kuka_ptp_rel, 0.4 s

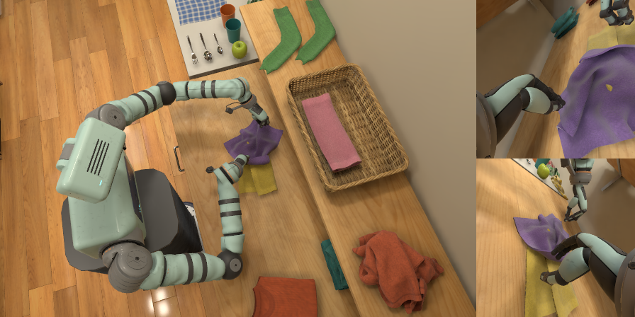R joints 60 24 -60 102 58 -83 64, 462 65 877, 3 2 -100, 74 67 4, 38, tips 13 14 104, 17 65 105, 4 65 105. L joints 45 42 -24 78 93 -71 -12, 600 221 870, 9 -9 -99, -64 75 -13, 0, tips 11 -41 103, 18 -40 105, 3 -41 105. Torso joints 248. Base. Camera 358 -400 2130, 8 37 -93, 96 -29 -4

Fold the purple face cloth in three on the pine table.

R: PTP_REL {A1 -2.69, A2 7.23, A3 0.56, A4 4.18, A5 3.74, A6 6.64, A7 -11.14}
R: GRIP(37.8)
L: PTP_REL {A1 -5.00, A2 5.27, A3 0.17, A4 9.28, A5 3.46, A6 -3.29, A7 1.69}
L: SET_thumb({thumb_x -1.1, thumb_y 0.4, thumb_z -1.4})
L: SET_index({index_x 1.1, index_y 0.2, index_z 0.3})
L: SET_middle({middle_x -1.1, middle_y -1.1, middle_z -0.1})
